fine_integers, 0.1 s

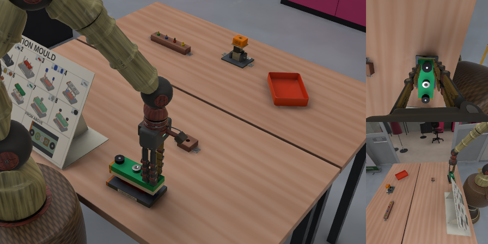R 393 -123 100, 0 0 -100, -92 -40 0, 37. Base. Camera -245 -981 1100, 52 60 -61, 78 -62 5
39286,-12332,10038,-26265,17226,68,3659,0,0,0

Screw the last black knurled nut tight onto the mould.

39272,-12247,10096,-29756,10106,84,0,-6,-1,0
